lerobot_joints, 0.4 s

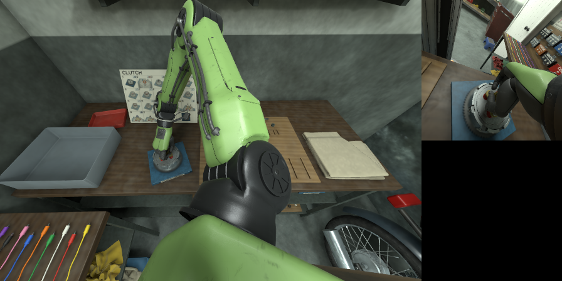R joints -55 131 101 41 46, 391 -306 96, 0 0 -100, -11 99 0, 5, tips 18 33 106, 18 61 108, 6 44 74, -10 40 66. Torso joints 738. Base. Head -66 52. Camera 81 -68 636, 25 -56 -79, -91 -41 0
{"j1.pos": -55.1, "j2.pos": 130.7, "j3.pos": 100.8, "j4.pos": 41.3, "j5.pos": 46.3, "grip.pos": 5, "thumb_x.pos": 17.7, "thumb_y.pos": 32.7, "thumb_z.pos": 105.9, "index_x.pos": 17.9, "index_y.pos": 61.3, "index_z.pos": 108.1, "middle_x.pos": 6.2, "middle_y.pos": 43.6, "middle_z.pos": 74.0, "ring_x.pos": -9.8, "ring_y.pos": 40.3, "ring_z.pos": 65.8, "t1.pos": 737.6, "forward.pos": 0.0, "left.pos": 0.0, "turn_left.pos": 0.0, "pan.pos": -66.0, "tilt.pos": 52.1}

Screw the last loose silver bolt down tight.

{"j1.pos": -58.8, "j2.pos": 137.2, "j3.pos": 96.5, "j4.pos": 49.8, "j5.pos": 35.6, "grip.pos": 5, "thumb_x.pos": 17.8, "thumb_y.pos": 33.1, "thumb_z.pos": 105.7, "index_x.pos": 17.7, "index_y.pos": 61.0, "index_z.pos": 108.1, "middle_x.pos": 6.1, "middle_y.pos": 43.8, "middle_z.pos": 74.0, "ring_x.pos": -9.8, "ring_y.pos": 40.7, "ring_z.pos": 65.7, "t1.pos": 737.7, "forward.pos": 0.0, "left.pos": 0.0, "turn_left.pos": 0.0, "pan.pos": -66.0, "tilt.pos": 52.1}
